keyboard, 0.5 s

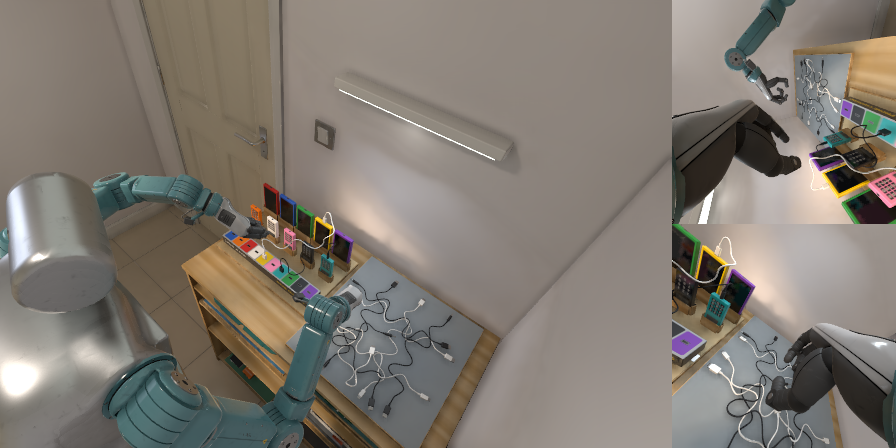R 104 856 509, 4 99 15, 69 -14 71, 16, tips 17 25 107, 17 68 108, 6 43 74. L -147 739 691, 60 62 51, -66 1 75, 16, tips 15 -25 125, 15 -69 126, 6 -44 74. Base. Camera 1843, 6 71 70, 100 -9 0

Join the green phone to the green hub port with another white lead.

R> d18 f3 s6 i2 e18 j9
